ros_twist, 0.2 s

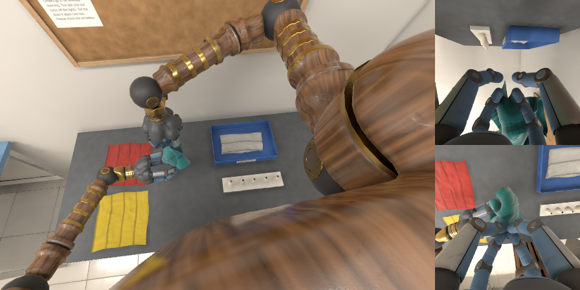R 478 -20 1188, -1 0 -100, -95 -31 1, 5, tips 0 -13 176, 12 0 175, 2 11 175, -11 -3 175. L 454 11 1009, -20 -95 -26, 73 4 -68, 32, tips 0 26 179, 25 0 179, 0 -25 179, -26 0 179. Base. Head -28 64. Camera 92 -27 1861, 38 -20 -90, -46 -89 0

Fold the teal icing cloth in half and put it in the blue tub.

right_twist: {linear: {x: 0.000, y: 0.001, z: 0.042}, angular: {x: 0.00, y: 0.00, z: 0.00}}
right_gripper: {position: 0.000}
right_thumb: {thumb_x: 0.000, thumb_y: 0.000, thumb_z: 0.000}
right_index: {index_x: 0.000, index_y: 0.000, index_z: 0.000}
right_middle: {middle_x: 0.000, middle_y: 0.000, middle_z: 0.000}
right_ring: {ring_x: 0.000, ring_y: 0.000, ring_z: 0.000}
left_twist: {linear: {x: 0.000, y: 0.003, z: -0.001}, angular: {x: -0.12, y: 0.02, z: 0.00}}
left_gripper: {position: 0.035}
left_thumb: {thumb_x: 0.000, thumb_y: 0.005, thumb_z: 0.000}
left_index: {index_x: 0.008, index_y: 0.001, index_z: -0.001}
left_middle: {middle_x: 0.000, middle_y: -0.005, middle_z: 0.000}
left_ring: {ring_x: -0.008, ring_y: 0.001, ring_z: -0.001}
cmd_vel: {linear: {x: 0.000, y: 0.000}, angular: {z: 0.00}}
head: {pan: 0.00, tilt: 0.00}
